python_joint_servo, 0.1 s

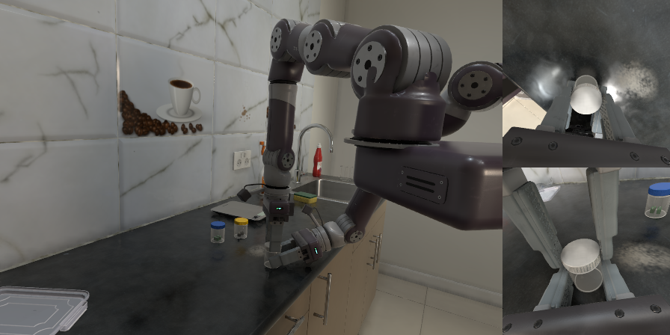R joints -36 90 38 32 -58 -56 -160, 398 251 20, 7 93 -36, 100 -9 -2, 41. L joints 10 71 -9 117 -78 1 -27, 398 252 62, -1 1 -100, 100 -8 -1, 44. Torso joints 901. Camera -350 495 387, 96 -22 -16, -22 -97 5
right.servo_j([-0.628, 1.563, 0.657, 0.550, -1.020, -0.982, -2.789])
right.gripper.move(0.041)
left.servo_j([0.178, 1.247, -0.153, 2.048, -1.358, 0.010, -0.475])
left.gripper.move(0.044)
torso.move(0.901)

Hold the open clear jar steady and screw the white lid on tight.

right.servo_j([-0.627, 1.568, 0.657, 0.544, -1.028, -0.989, -2.805])
right.gripper.move(0.031)
left.servo_j([0.180, 1.275, -0.205, 2.073, -1.467, 0.006, -0.648])
left.gripper.move(0.034)
